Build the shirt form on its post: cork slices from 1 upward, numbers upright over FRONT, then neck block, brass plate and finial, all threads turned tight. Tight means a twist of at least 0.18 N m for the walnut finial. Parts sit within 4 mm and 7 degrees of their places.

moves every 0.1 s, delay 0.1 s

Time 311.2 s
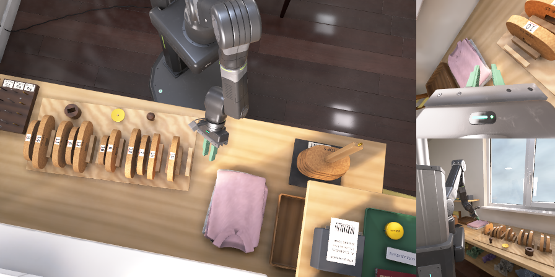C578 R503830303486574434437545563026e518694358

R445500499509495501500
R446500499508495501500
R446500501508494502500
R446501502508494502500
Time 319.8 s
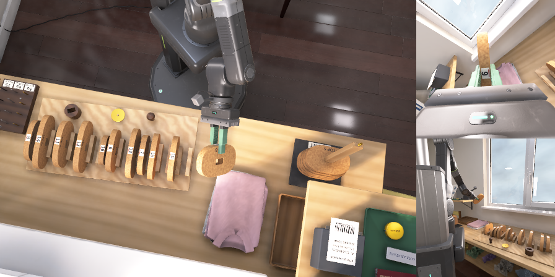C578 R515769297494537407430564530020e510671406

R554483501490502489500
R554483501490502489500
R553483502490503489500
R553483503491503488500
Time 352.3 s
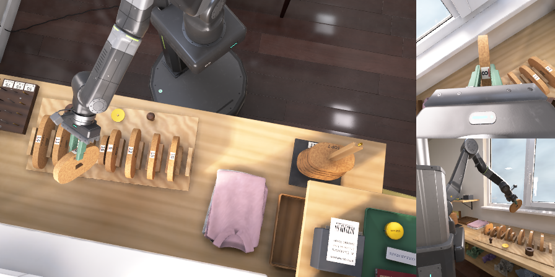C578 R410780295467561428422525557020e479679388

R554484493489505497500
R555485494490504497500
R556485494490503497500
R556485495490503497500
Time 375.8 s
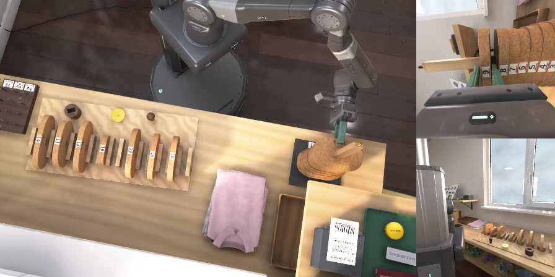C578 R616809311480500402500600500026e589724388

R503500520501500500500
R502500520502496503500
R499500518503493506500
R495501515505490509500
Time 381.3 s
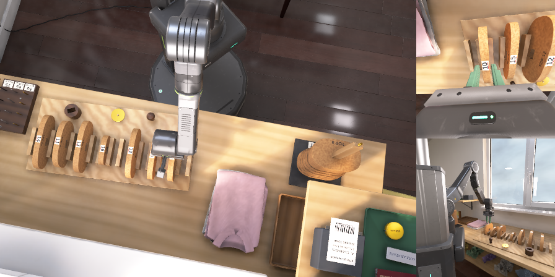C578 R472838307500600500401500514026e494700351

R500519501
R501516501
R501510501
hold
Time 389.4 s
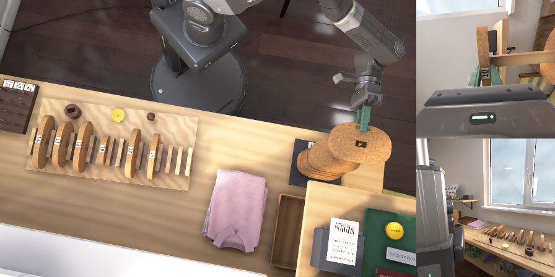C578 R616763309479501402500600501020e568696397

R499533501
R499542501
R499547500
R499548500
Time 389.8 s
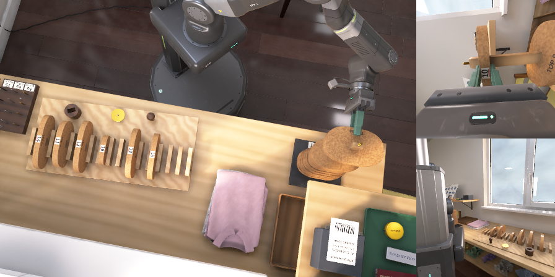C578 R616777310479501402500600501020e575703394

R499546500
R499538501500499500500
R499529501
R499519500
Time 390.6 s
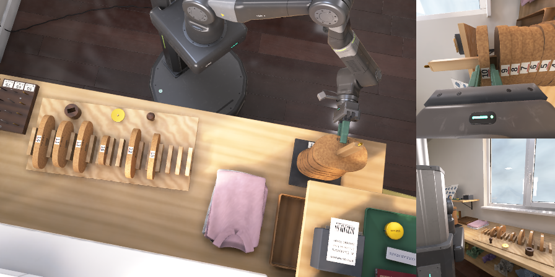C578 R616803310479500402500600500020e587720388

hold
hold
hold
hold
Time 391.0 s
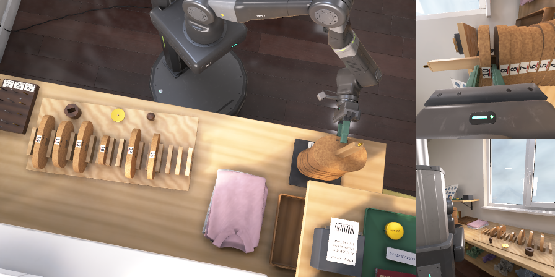C578 R616803310480501402500600501027e587720389

R499499502
R499500504
R500500509
R501500513
R502500517
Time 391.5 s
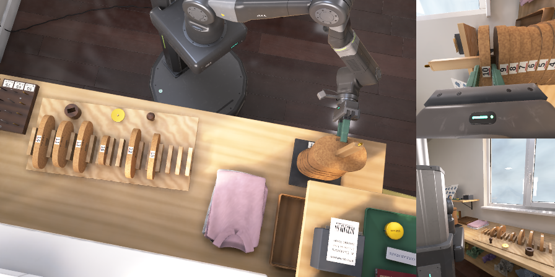C578 R616804311480500402500600500026e587720389

R501500520500499501500
R493500521502497504500
R485500520504495507500
R479500514506493510500
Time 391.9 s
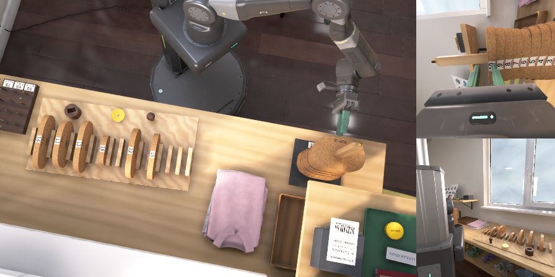C578 R616804319482501402497600501026e588719394

R476500507507492513500
R473501502508491514500
R470501501509491514500
R466501501510491514500
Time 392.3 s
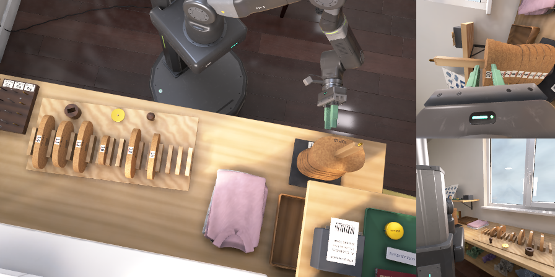C578 R607804323493509401478597510026e582710396

R463501501510491513500
R459501499510492513500
R456502498511493513500
R451502497512494513500
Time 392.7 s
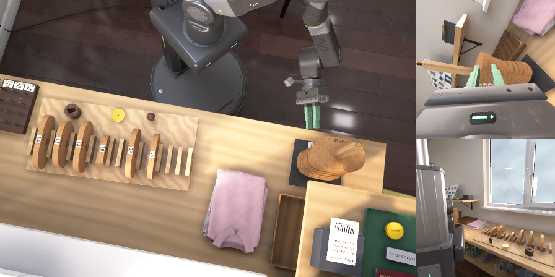C578 R591805323503523403457588519026e571700394

R447502497512494512500
R445502497512495511500
R444502497512496510500
R444502496511497509500
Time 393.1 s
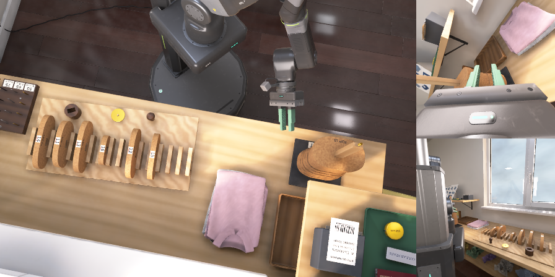C578 R569806322506540409440574529026e556690390

R444502496511498508500
R444502497511499507500
R444502497510500506500
R444502497509501505500
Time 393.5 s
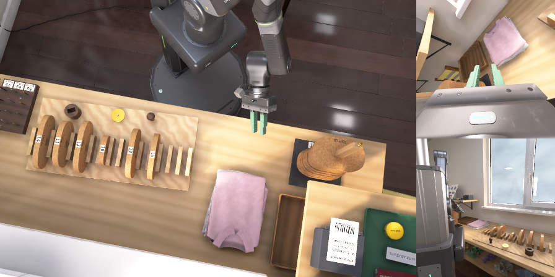C578 R542808320503557418429559539026e534681387

R444502496509502504500
R444502497509502504500
R445503497508502503500
R445503497508502503500
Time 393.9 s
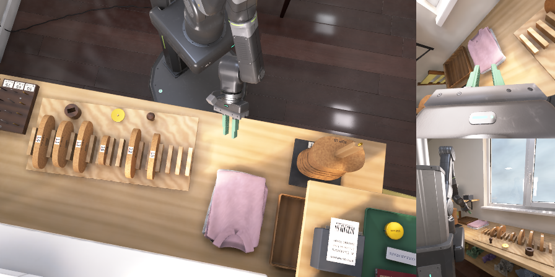C578 R521809318499567426427550546026e522678386

R444502497507502503500
R444502497507502503500
R445503498507501502500
R445503497507500502500
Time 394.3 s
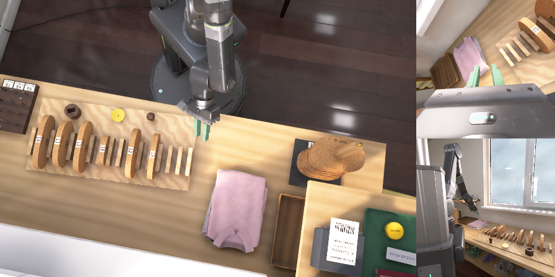C578 R497810316494575434426542553026e508677385

R445505499507500502500
R444505499507500502500
R444505499507499502500
R444505500507498502500
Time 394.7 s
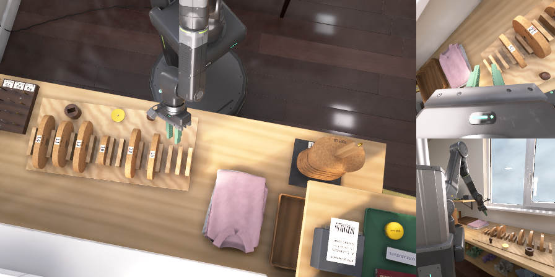C578 R473811315493581442425534557026e496678383

R445505500507497503500
R446505501507496503500
R446505501507495502500
R446505501507494502500
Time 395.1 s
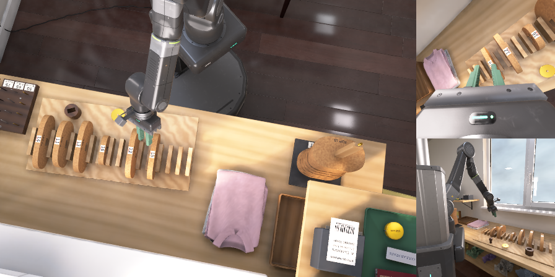C578 R449813315493587451421525556026e483681380

R447505502508493502500
R447505502508492502500
R446506502508492503500
R447507503508491503500
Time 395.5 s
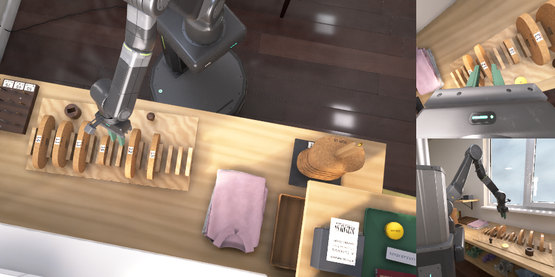C578 R425816315496592461415518550026e470687376

R448507503509491502500
R447507504510490502500
R447508505510489502500
R447510506510489502500
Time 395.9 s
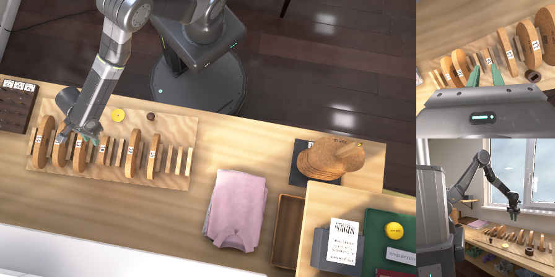C578 R402819316498596473408509539026e456696371

R448511506511488502500
R450513507512488502500
R454515508512488501500
R462518507510491500500
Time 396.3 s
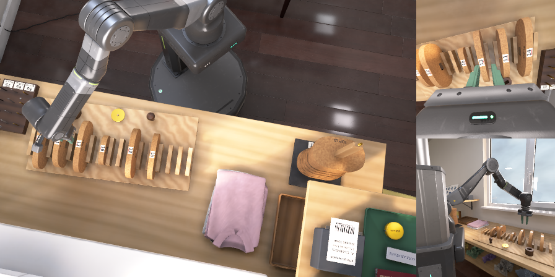C578 R379824319500599489403502523026e442711366

R472519505507495500500
R486517503503498501500
R496513501
R501507501
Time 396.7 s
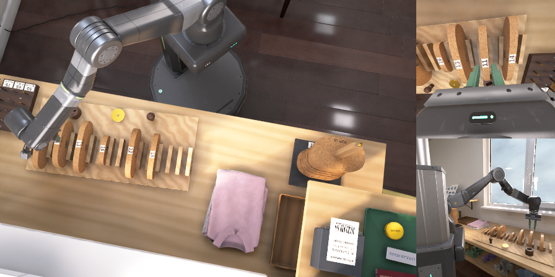C578 R366832321501600500401501514026e433724362

R501502500
hold
hold
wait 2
R502499500
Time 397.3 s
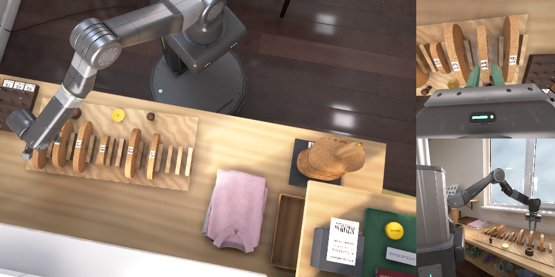C578 R366834321500600500401500514026e433725362

R503499500
R503499500
hold
hold
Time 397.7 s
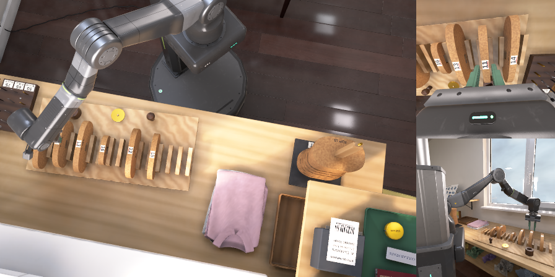C578 R366834321500600500401500514026e433725361

R501505501
R502511501
R502516501
R501519500
R501519500
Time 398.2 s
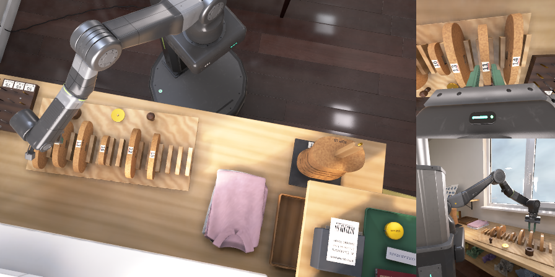C578 R366838321500600500401500514026e433727361

R501514500
R501507501
R501502501
hold
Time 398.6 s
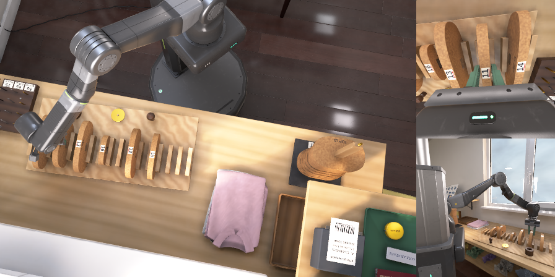C578 R366845321500600500401500514026e431731359

R501499500500500500474
hold
hold
hold
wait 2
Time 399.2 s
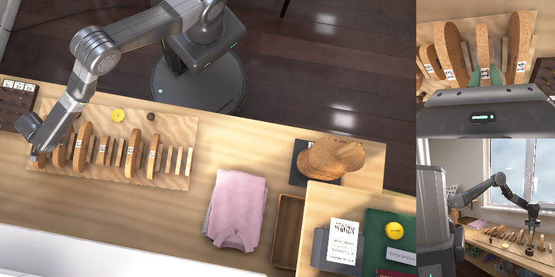C578 R366845321500600500401500514020e431731359

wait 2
R501493500
R501485500
R501472500
R502461500499500501500
R508453499497501502500
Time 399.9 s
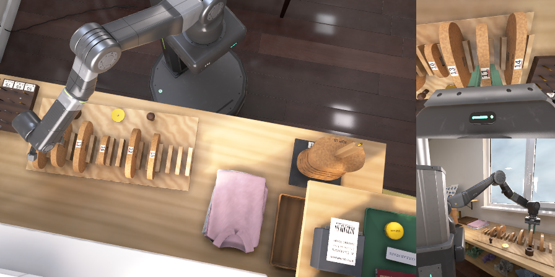C578 R366839321500600500401500514020e432727361

R516451498493503503500
R525454497489506503500
R532459496486509502500
R537463495485510502500
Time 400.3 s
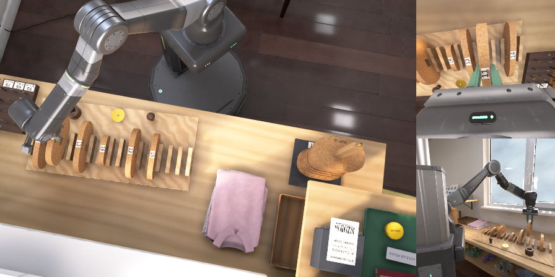C578 R373819320496599490402498519020e442710367

R541465495485510501500
R545467496485510501500
R546468496486509501500
R547470496486508500500
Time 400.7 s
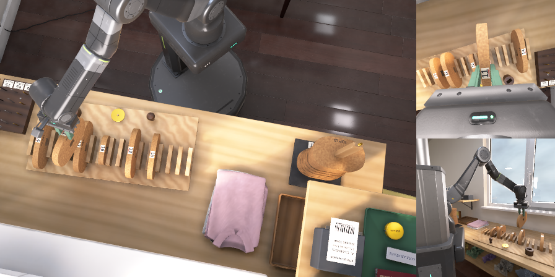C578 R390804318490594469406501534020e457691378

R548472496486508500500
R549474496486508500500
R550474497487507500500
R550475497487505499500
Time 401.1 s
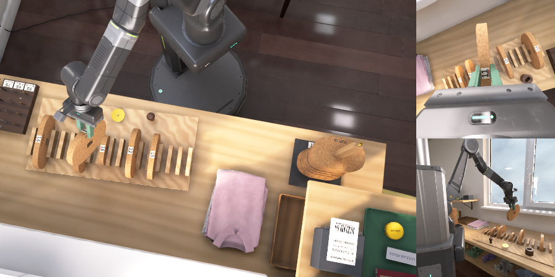C578 R413790316483585449411510545020e478677392

R550476497487505499500
R550477497487504499500
R552477497486503498500
R552477497486502497500
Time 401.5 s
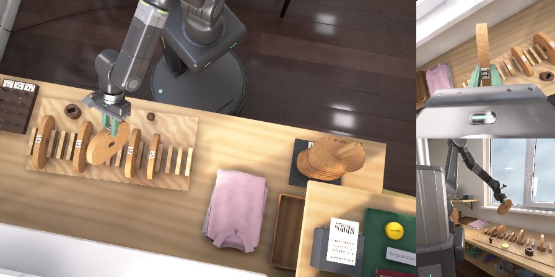C578 R432781315480575437415519549020e488672402

R552478497487501497500
R553479497487501497500
R554479497487500496500
R555479497487499495500
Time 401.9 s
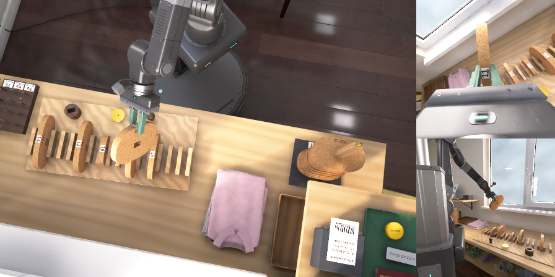C578 R454772313481562424417532546020e498669415

R556479497488498495500
R556480497488497494500
R556480497488496493500
R557481497489496493500
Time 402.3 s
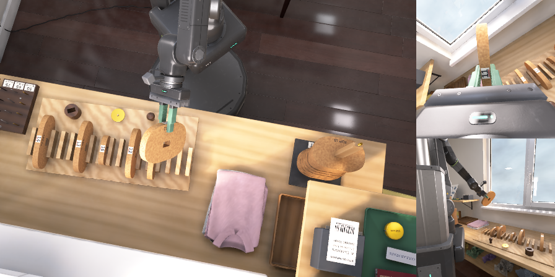C578 R477765312486548413420546538020e502668426

R558482498490496492500
R557482498490495492500
R557483498490495491500
R557485498491496490500
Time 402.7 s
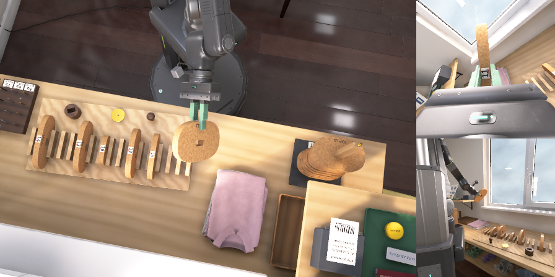C578 R501757312496535406424560525020e502669431

R557486498493496491500
R557487498493496491500
R557487498493496490500
R557488498494497489500
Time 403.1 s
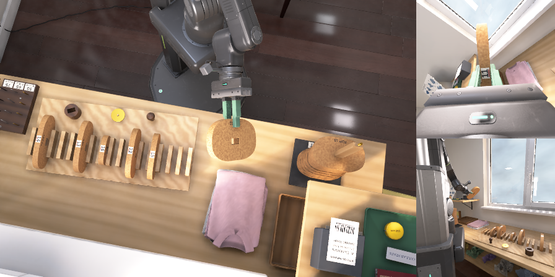C578 R525751311504523403433572515020e501668429

R557490498495498489500
R557491498495499490500
R556491498495500489500
R555492499496501489500
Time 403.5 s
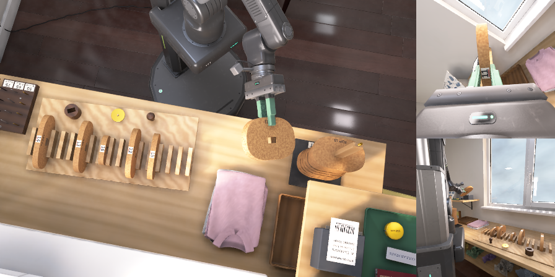C578 R549747311509515401445583507020e508669421

R554494499496502489500
R554495499496504488500
R554496499496505487500
R553498500496506487500
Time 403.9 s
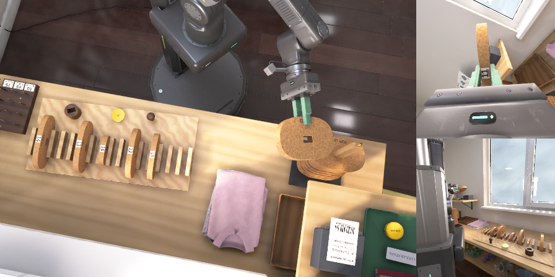C578 R576744310506507400463593504020e526672410

R552500500496507487500
R551502500496509486500
R548504500496510485500
R543507500496510485500
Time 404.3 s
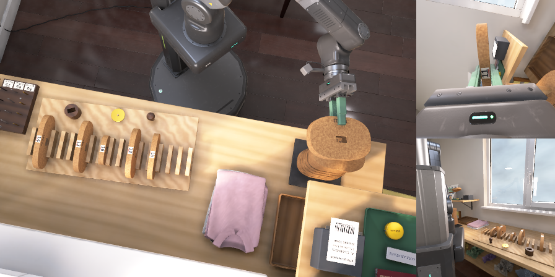C578 R596744310496502400480598502020e541678405

R537510500497510487500
R529514500498508491500
R522517501499505495500
R511515501
